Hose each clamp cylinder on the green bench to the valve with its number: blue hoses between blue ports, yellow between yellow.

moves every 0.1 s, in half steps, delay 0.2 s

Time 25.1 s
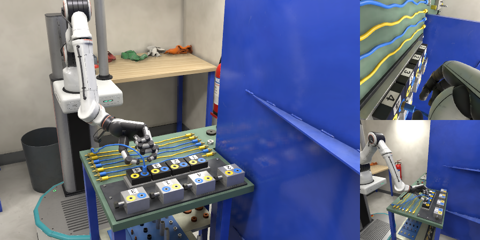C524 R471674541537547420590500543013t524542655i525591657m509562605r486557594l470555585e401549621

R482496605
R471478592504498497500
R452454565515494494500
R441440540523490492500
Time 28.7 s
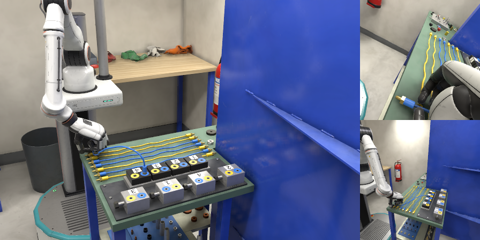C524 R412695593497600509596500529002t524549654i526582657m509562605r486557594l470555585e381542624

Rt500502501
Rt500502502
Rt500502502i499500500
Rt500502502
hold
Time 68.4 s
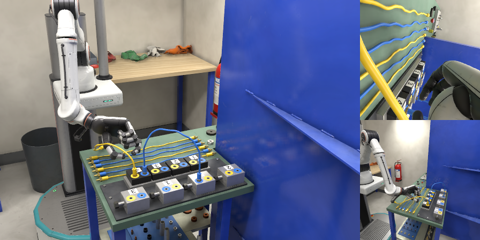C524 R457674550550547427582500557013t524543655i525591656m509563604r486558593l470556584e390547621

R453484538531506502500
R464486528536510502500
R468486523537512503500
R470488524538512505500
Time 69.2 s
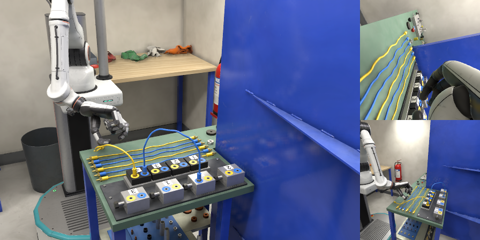C524 R440670571538576448590481539013t525543655i525591656m509561606r486557594l469555585e382534636

R470492524533516511500
R471492523533518511500
R473496524531518510500
R473498524530518512500
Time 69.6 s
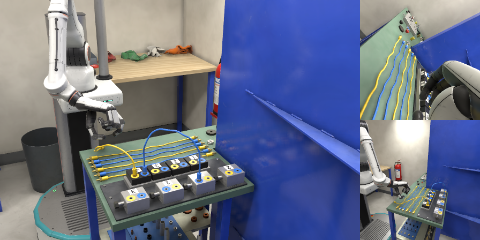C524 R433669577528589465595480523013t525543655i525591656m509561606r486557594l469555585e381530642

R473500524529520514500
R474504522528522516500
R475510520526522515500
R475520520524522514500
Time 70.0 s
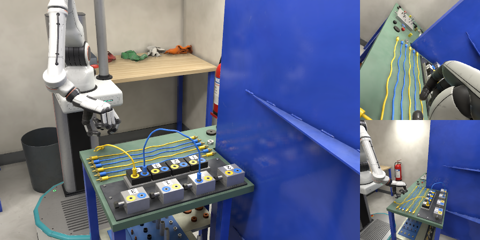C524 R426669583516597482599485505013t525543655i525591656m509561606r486557594l469555585e380527647

R479538518522518515500
R484554516518514513500
R490556510511508509500
R494546506503502504500
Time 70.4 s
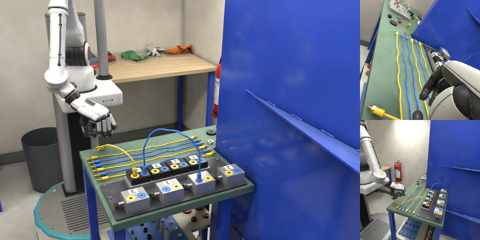C524 R421676588505600499599495488013t525543655i525591656m509561606r486557594l469555585e380528646

R496524503
hold
hold
hold
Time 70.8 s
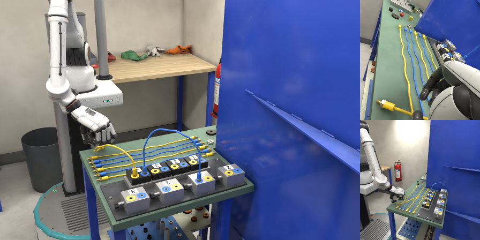C524 R419684589502600502599498486013t525543655i525591656m509561606r486557594l469555585e381532639

R495518525500494500500
R491536548500488500500
R491540545
R493532528
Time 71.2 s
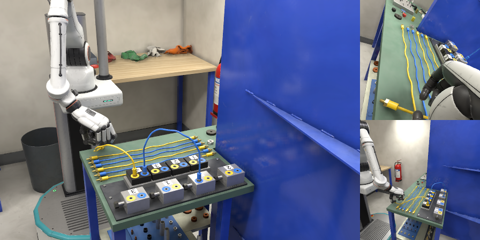C524 R419686591502600502599498487013t525543655i525591656m509561606r486557594l469555585e381532638

R497524514
R500516504
R500508500
R499502502
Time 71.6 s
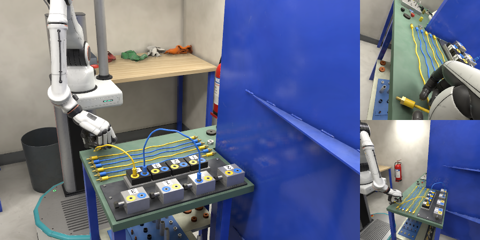C524 R418694598502600502600498491013t525543655i525591656m509561606r486557594l469555585e381535634

hold
hold
R499500502t500505500i500495500
R499502502500498500500
Ri501495500
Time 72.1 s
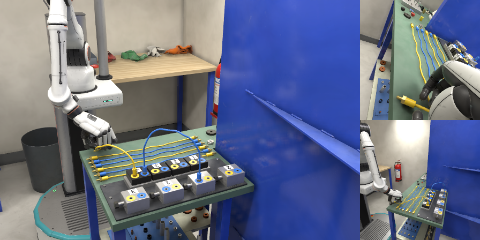C524 R418694598502600502600498491012t525543655i525591656m509561606r486557594l469555585e381535633

Rt500502500i501495500
Rt500502500i501495500
Rt500502500i500495500
Rt500503500i500495500
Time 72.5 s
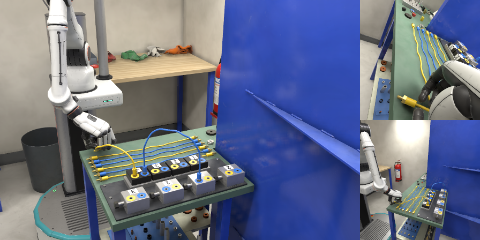C524 R418695598502600502600499492005t525548655i526585657m509561606r486557594l469555585e381536633

Rt500504500i500495500
R499500502t500504500i501495500
Rt500504500i501495500
Rt500504500i501495500
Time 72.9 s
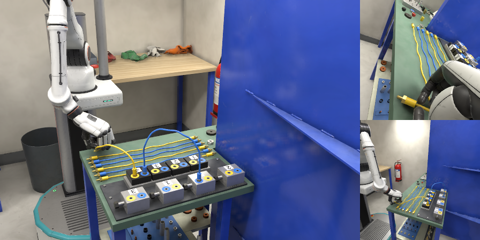C524 R418695598502600502600498492000t525551655i526579657m509561606r486557594l469555585e381536633

Rt500505499i501494499
Rt500506499i501494498
Rt500503498i500496498
Rt501511494i501490493m500500496r500501497l501501497
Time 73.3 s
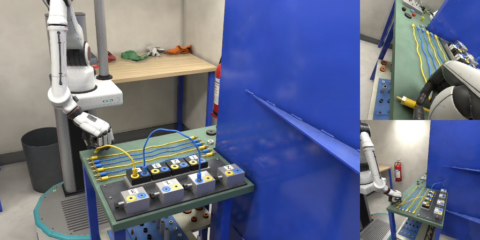C524 R418695598502600502600498492000t525553656i527576658m509561606r486557594l469555585e381536633

Rt501514492i502486491m500499495r500500496l501501496
Rt502514493i503487492r500500496
R500496500498500499500m500500495r500500496l501501496
R501464494490498497500m500500495r500500496
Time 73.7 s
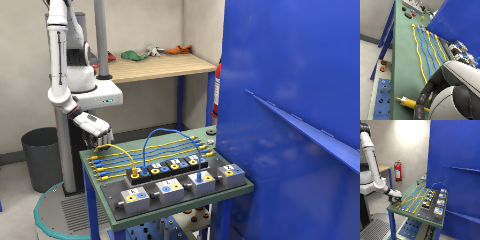C524 R418695598502600502600498492000t524555655i527574657m509561602r486557590l470556581e381536633

R502422488482496495500m500500495r500500496l501501497
R520404497482492492500m500500496r499501496l500501497
R545410509483486490500t501515492i500486491m500500496r499501496l500501497
R566420517484484488500t502517490i501483489m500500496r500501496l500501497
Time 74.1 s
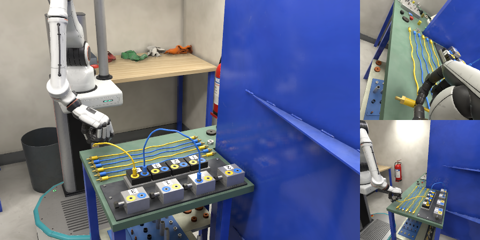C524 R418687596504600495600496493000t525555655i529574657m509561596r486557586l470557578e380531640

R576426520486484488500t502520489i502481487m500501497r500501497l500501497
R580432522486484488500t503522488i503479486m500502498r500501497
R583436519487484486500t504524486i505477484m500502498r499502498l500501498
R586436519486486485500t504525485i505476483m500502498
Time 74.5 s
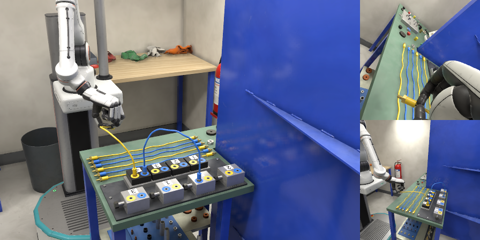C524 R433667598513597482599488506000t524556655i527574657m509562591r486558581l469559574e382523659

R586440514486486485500i505476483r499502499
R587440512486486485500
R588442506486488485500t504525485
R590444500484488484500
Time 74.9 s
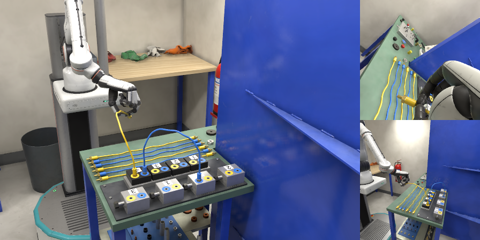C524 R453653601523593473596481518000t524556655i527573657m509564589r485560579l469560572e383521670

R590448496484488484500
R592448488484490484500
R591452480483492486500
R589456468483494486500
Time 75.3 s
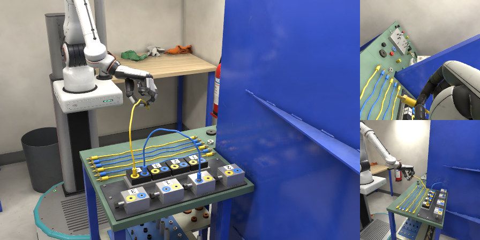C524 R472642600534587464593476529000t524556655i527573657m509564589r485561579l469560572e383520674

R585458459482496487500
R582462445481498489500
R577470438481500489500
R572474430479502488500
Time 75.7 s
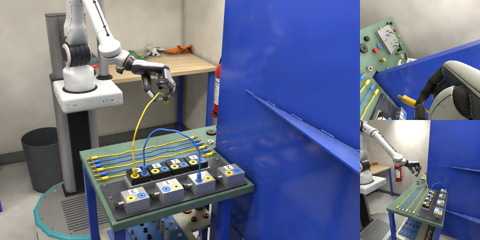C524 R490633593541580456590473535000t524556655i527573657m509564589r485561579l469560572e388521669

R566480424478504490500
R561484417479504493500
R557488415478504494500
R555490411478506494500
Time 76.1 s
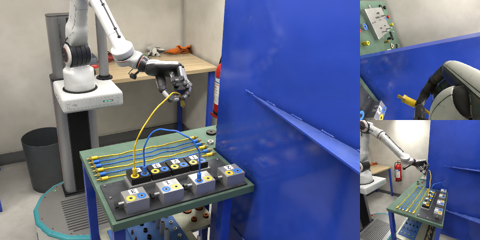C524 R508627575544569443589474538000t524556654i527573657m509564589r485561579l469560572e397525660

R551496409477508496500
R548500407479508497500
R546504406479510497500
R544512405479510497500
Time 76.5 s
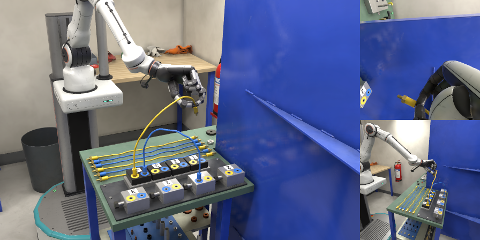C524 R519625555542559431590478537000t524556654i527573657m509564589r485561579l469560572e406531650

R545520408478510499500
R540540417478508502500
R535562430482508504500
R521586454487506507500
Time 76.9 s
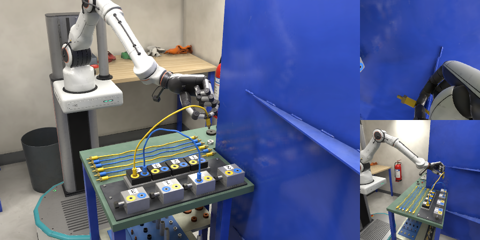C524 R529628534537549421593484533000t524556655i527573657m509564589r485561579l469560572e416541639

R509598480491506511500
R501606498493504512500
R498604508496502511500
R494592510500502509500
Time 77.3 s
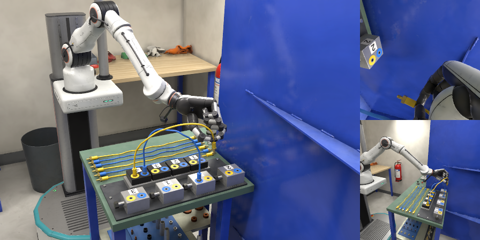C524 R533646525530545416595493530000t524556655i527573657m509564589r485561579l469560572e425555631

R495570509501502507500
R496550507500502504500
R496538507501502503500t504522487i505479485r500501499
R497522505t503518490i504483489m500501498r500502498l500501499
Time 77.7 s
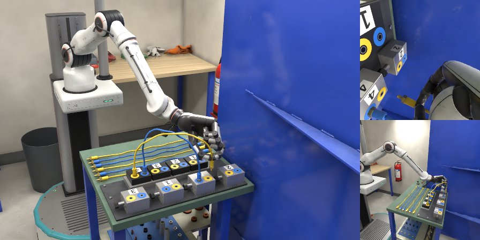C524 R533664527526546415596499529000t524556655i527573657m509564589r485561579l469560572e430563627

R496506503t502514493i503486492m500501497l500501498
Rt502512494i502488493m500500499l500500499
hold
Rm500499502r500500501l501499501
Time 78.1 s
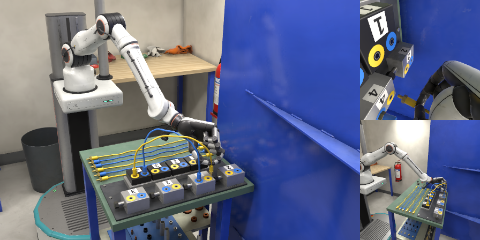C524 R533668527525547415596500528000t524556655i527574657m509565587r486562578l468561571e432566627

hold
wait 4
Rr500499500l501500501
hold
hold
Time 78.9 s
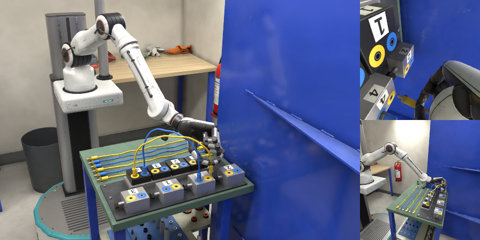C524 R532669527525547415596500528000t524555655i527574657m509564588r486561579l469560572e432566627

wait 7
R491500500
R485502498
R486506497
R490508497
R492506498
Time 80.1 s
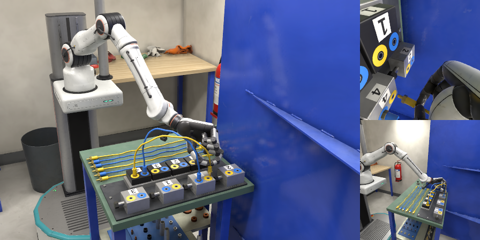C524 R531669527525547415596500528000t524555655i527574657m509564588r486561579l469560572e431565626

hold
hold
hold
hold
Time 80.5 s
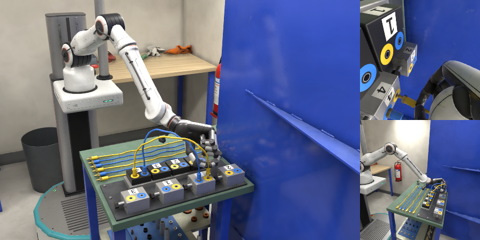C524 R530671527525547415596500528000t524555655i527574657m509564588r486561579l469560572e431566626

hold
R496496500
hold
hold
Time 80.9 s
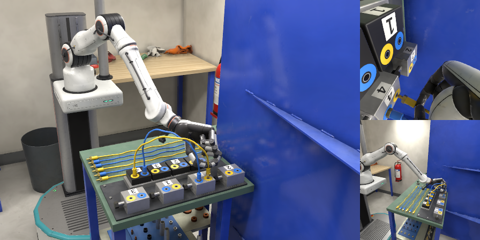C524 R530671527525547415596500528000t524555655i527574657m509564588r486561579l469560572e431566626

hold
hold
hold
hold
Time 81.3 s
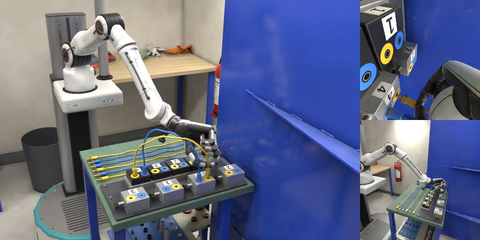C524 R530670527525547415596500528000t524555655i527574657m509564588r486561579l469560572e431566626

R499498502
R499504502
R499510502
R496510503
R498506503
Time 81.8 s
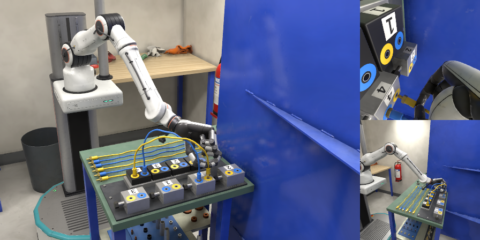C524 R530671527525547415596500528000t524555655i527574657m509564588r486561579l469560572e431566626

Rt502515492i503485491
R499506502t503518490i504483489
R499508506t503520489i504481487
R499512511t504522487i505479485
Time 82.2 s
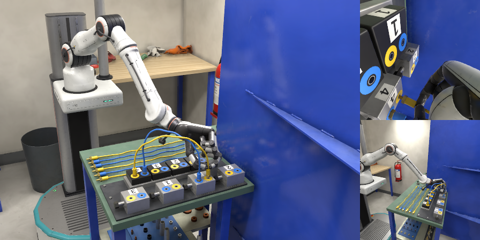C524 R530672527525547415596500528000t524555655i527574657m509564588r486561579l469560572e431567625

Rt504525486i505477484
R497510505t504526485i505476483
hold
hold
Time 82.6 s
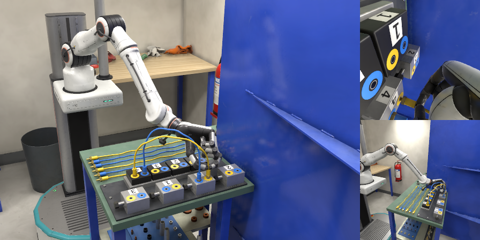C524 R530673528525547415596500528000t524556655i527574657m509564588r486561579l469560572e432567626

hold
R497512505
R499520506
R496526507
R494530506
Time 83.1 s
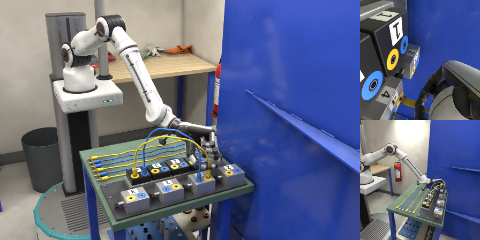C524 R531673528525547415596500528000t524556655i527574657m509564588r486561579l469560572e432568626

R494532506t504526484
R494534506
hold
hold
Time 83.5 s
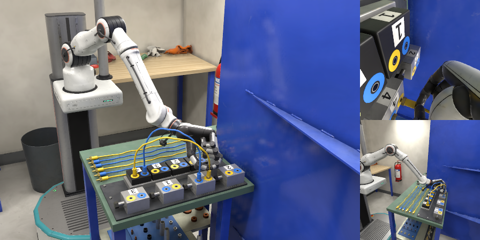C524 R531674528525546415596499528000t524556656i527574657m509564588r486561579l469560572e433569625

hold
R493536505
R493538505
R493538508
R494540510
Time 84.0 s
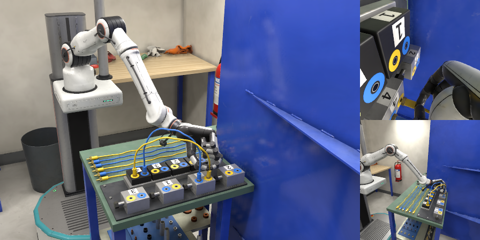C524 R531674528526545415596499528000t524556656i527574657m509564588r486561579l469560572e433569625

R491542511
R487544511
R488538505
R487540502
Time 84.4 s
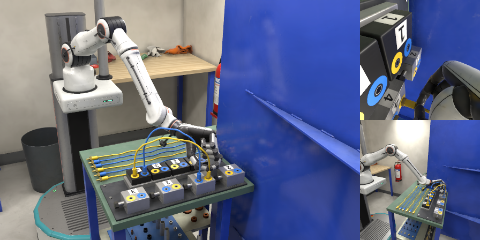C524 R531675529526546415596499528000t524556656i527574657m509564588r486561579l469560572e433569625

R491542504
R493544505
hold
R493544505
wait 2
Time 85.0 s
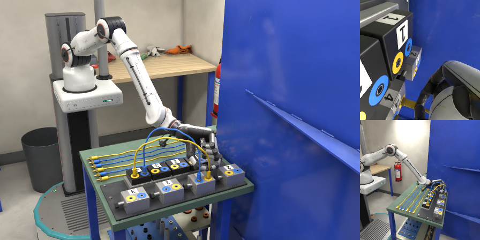C524 R531675529526545415596499529000t524556655i527574657m509564588r486561579l469560572e433569625

R493524505
R493506505
R494498503
R494492503
Rt504527483i505475482
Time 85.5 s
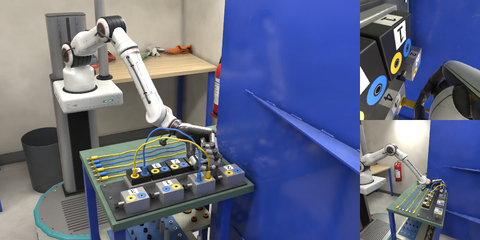C524 R531675529525547415596500528000t524556656i527574657m509564588r486561579l469560572e432568626

R496492503t504525484i505476483
Rt504526484
Rt504527483i505475482
Rt504526483
R496496503t503518488i503484488m500500503r500499502l501499502
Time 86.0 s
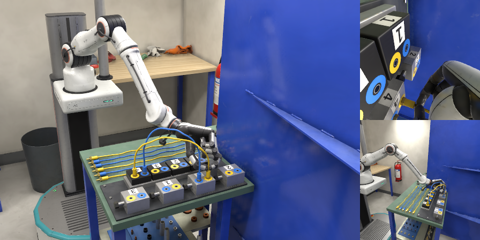C524 R530674529525547415596500528000t524556656i527574657m509564588r486561579l469560572e432567626

R496498503t501501495i500502496m500498510r500499506l501498505
R496500503t500489498i498515499m500499509r500495510l502496509
Rt500487500i497517500m500498512r500497511l501497509
R497498505t499487501i497515501m499500508
R495498509t500495501i499505501m499499505r500500503
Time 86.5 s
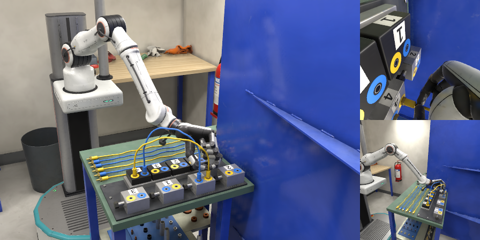C524 R530675529525547415596500528000t525553653i527578655m509562597r486559585l470557577e432568626

R492494523i500499500m500501502r500500502l500500502
R488486537t500501500i500498500m500500501
R484472548
R484456553
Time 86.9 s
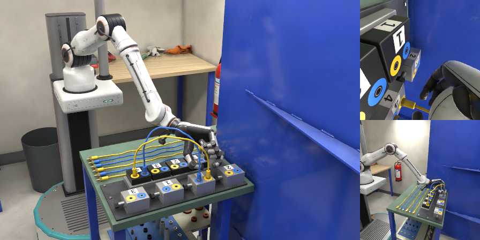C524 R529674531525547415596500528014t524542655i524592657m509561604r486557593l470555584e432566627

R494432552
R505414549
R506398542
R498396540503502499500
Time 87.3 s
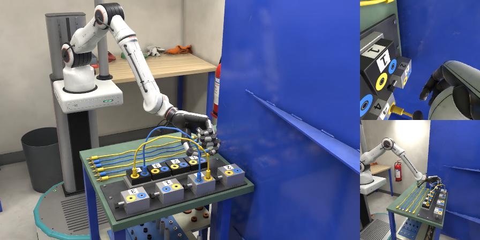C524 R527665542525547415596500529013t524542654i524591656m509561605r486557594l470555585e429555634

R484412548510506494500
R473432560520510488500
R472450562526512482500
R475460557528516479500
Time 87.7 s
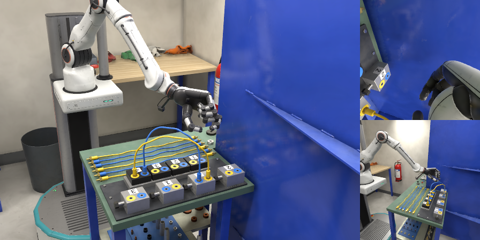C524 R527645552525548416596497527013t524543654i524591656m509561605r486557594l470555585e422541645

R477470553530516480500
R477474558529516482500
R478482559530514483500
R478490559530514483500
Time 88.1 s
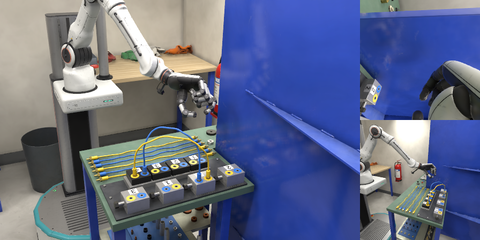C524 R522637565525561425597479515013t524543654i524591656m509561605r486557594l470555585e413532654

R478500559532514484500
R481510558534514485500
R483518555533516486500
R486522554532516488500
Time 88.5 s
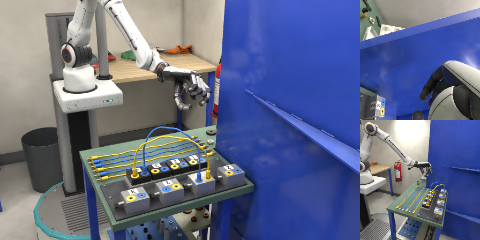C524 R518635579526573437593464498013t524543654i524591656m509561605r486557594l470555585e407528661

R486526554532514488500
R486530549532514488500
R487534548532516488500
R490536547532516488500
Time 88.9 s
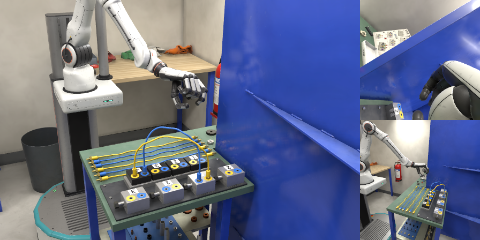C524 R515641591528584453588458478013t524543654i524591656m509561605r486557594l470555585e405526665

R489538549532518488500
R488540546531518490500
R489542544529518489500
R489546544529520489500
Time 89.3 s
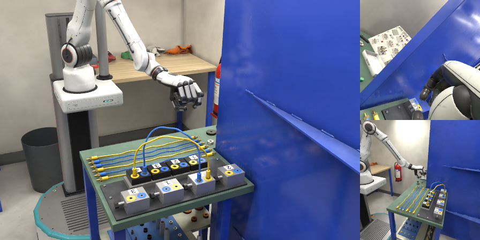C524 R514649603531590470580458457013t524543654i524591656m509561605r486557594l470555585e407526666

R490546542529520489500
R490546542531520490500
R491548541528520491500
R491550541528522491500
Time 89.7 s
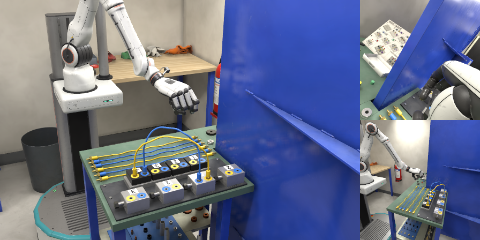C524 R512658612535592483570462439013t524543654i524591656m509561605r486557594l470555585e411528666

R491556541528524491500
R490558538526522491500
R492566535522520494500
R492570530516516495500
